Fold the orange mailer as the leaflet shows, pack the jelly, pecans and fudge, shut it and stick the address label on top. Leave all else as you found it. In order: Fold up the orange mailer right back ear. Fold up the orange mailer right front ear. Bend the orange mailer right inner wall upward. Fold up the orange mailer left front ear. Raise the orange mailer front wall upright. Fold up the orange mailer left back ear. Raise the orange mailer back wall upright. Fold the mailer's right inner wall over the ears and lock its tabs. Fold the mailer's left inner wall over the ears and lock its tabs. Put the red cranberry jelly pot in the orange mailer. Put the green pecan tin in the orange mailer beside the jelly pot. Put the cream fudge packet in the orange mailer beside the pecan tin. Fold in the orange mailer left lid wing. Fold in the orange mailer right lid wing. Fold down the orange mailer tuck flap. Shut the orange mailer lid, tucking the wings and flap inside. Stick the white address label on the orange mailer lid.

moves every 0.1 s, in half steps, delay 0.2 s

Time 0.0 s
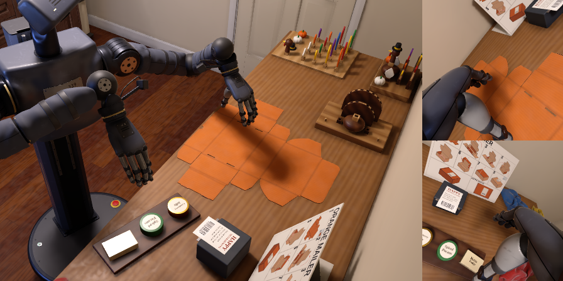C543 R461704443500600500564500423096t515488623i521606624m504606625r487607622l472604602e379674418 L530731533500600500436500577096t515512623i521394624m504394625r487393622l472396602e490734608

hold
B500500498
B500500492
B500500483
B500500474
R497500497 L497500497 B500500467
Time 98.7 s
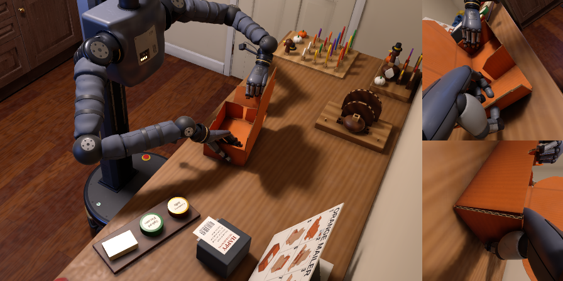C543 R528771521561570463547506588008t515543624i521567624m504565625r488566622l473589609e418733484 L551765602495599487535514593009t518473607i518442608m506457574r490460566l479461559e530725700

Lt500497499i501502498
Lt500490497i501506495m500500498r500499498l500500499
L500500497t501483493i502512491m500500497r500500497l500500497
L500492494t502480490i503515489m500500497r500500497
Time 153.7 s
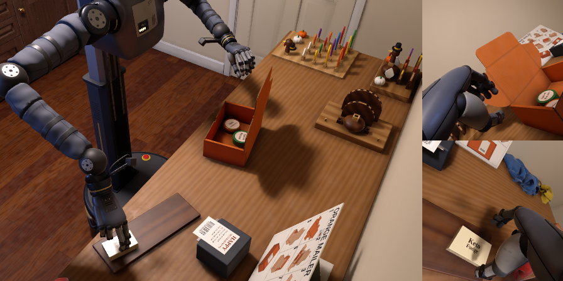C543 R446756425493600495557500418083t515498625i524595626m506596626r490540566l479539560e373672484 L539735601532571437468571563030t515476624i521431625m504431625r488430622l473428609e485717720

R504524505t500504500i500497500m500496500
R503548510i500496500
R502556509t500504500i500496500m500495500
R500550503t500504500i500496500m500495500
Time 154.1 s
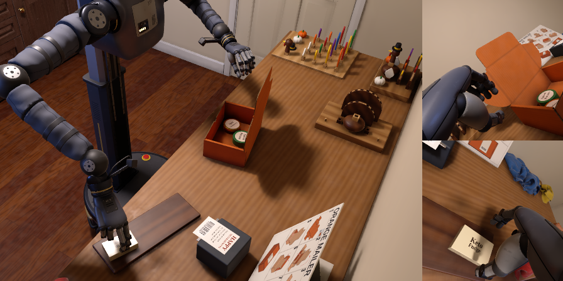C543 R447759426493600495557500418079t515500625i524594626m506594626r490540566l479539560e374673484 L539735601532571437468571563030t515476624i521431625m504431625r488430622l473428609e486717720

R501536502t500504500i500496500m500495500
R500520500t500501500i499500500m500499500
R500510500t500509500i500496500m500496499r500500499l500501499
Rt500502500i500498500m500499500r499500500
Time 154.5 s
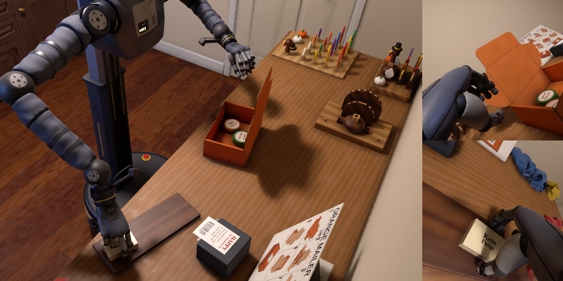C543 R447769426493600495557500418069t515505625i524589626m506588626r490540566l479539560e377678483 L539735601532571437468571563030t515476624i521431625m504431625r488430622l473428609e485717720

Rt500507500i500496500m500496500r500500499
Rt500497500i500501500m500501500r500500501l500500501
Rt500502500i500497500m500496500
Rt500503500i500496500m500495500
Rt500503500
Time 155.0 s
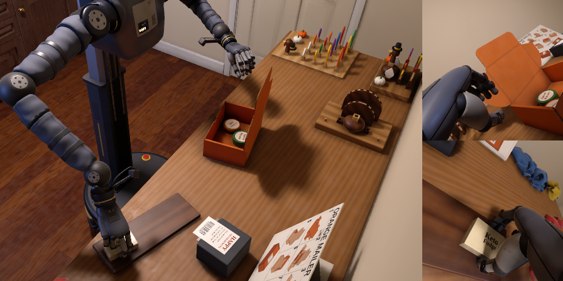C543 R447770426493600495557500418062t515509625i524587626m506586625r490540566l479539559e377679483 L539735601532571437468571563030t515476624i521431625m504431625r488430622l473428609e486717720

Rt500504500i500496500m500495500
Rt500504500i500495500m500495500
Rm500498500
Rt500499500i500495500m500501500
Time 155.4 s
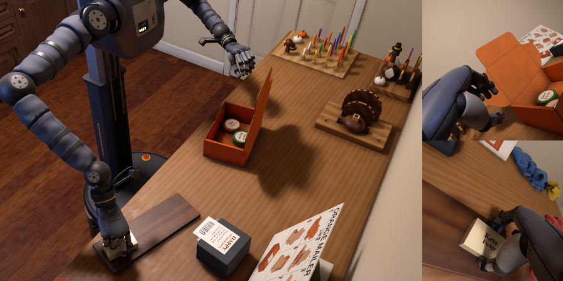C543 R447770426493600495557500418054t515512625i524581626m506580625r490540567l478539560e377679483 L539735601532571437468571563030t515476624i521431625m504431625r488430622l473428609e486717720

Rt500503499i500499499m500498499r500500499l500500499
Rt500509499i500497499m500495499r500500497l500500498
Rt501515498i499496499m500493498l501500497
Rt501513499i499495500r500500497
Rt501513499i499493500m500492499r500500497l501501497
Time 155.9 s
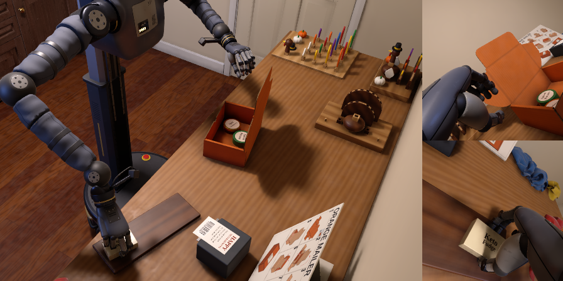C543 R447770426493600495557500418051t515513624i524579625m506579625r490540565l478539559e377679483 L539735601532571437468571563030t515476624i521431625m504431625r488430622l473428609e486717720

Rr500500497
Rr500500497l500500498
Rt500513498r500500497l500500498
R500498500
